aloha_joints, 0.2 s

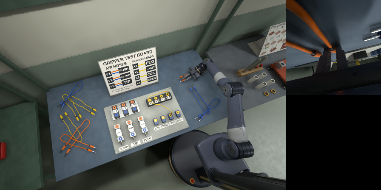R joints 13 74 36 47 91 63, 673 26 15, -8 77 -63, -99 -10 0, 12. Torso joints 438. Base. Camera 241 605 1086, 35 -16 -92, -34 -94 3
[0.228, 1.293, 0.630, 0.821, 1.589, 1.092, 0.11, 0.438, 0.000, 0.000, 0.000]

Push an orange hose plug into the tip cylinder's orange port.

[0.229, 1.260, 0.627, 0.822, 1.614, 1.117, 0.00, 0.438, 0.000, 0.000, 0.000]
